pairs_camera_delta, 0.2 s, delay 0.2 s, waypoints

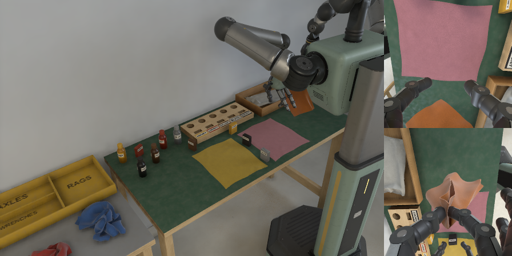R 575 -289 1724, 0 79 62, 57 51 -65, 0, tips 0 -11 146, 23 78 145, 0 5 147, -23 77 145. L 416 -132 1701, 6 82 57, -57 -44 69, 44, tips 0 32 145, 23 -103 129, 0 -30 147, -23 -102 129. Base. Camera 1083, -6 -82 -57

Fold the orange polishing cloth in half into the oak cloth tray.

R: position x=-1 y=+0 z=+0 thumb thumb_x=+0 thumb_y=+35 thumb_z=-23 index index_x=+0 index_y=+1 index_z=+0 middle middle_x=+0 middle_y=-47 middle_z=-41 ring ring_x=+0 ring_y=+1 ring_z=+0 | L: grip=-1 thumb thumb_x=+0 thumb_y=+0 thumb_z=+0 index index_x=+0 index_y=+0 index_z=+0 middle middle_x=+0 middle_y=+0 middle_z=+0 ring ring_x=+0 ring_y=+0 ring_z=+0 | base forward=+0 left=-1 turn_left=-0.1
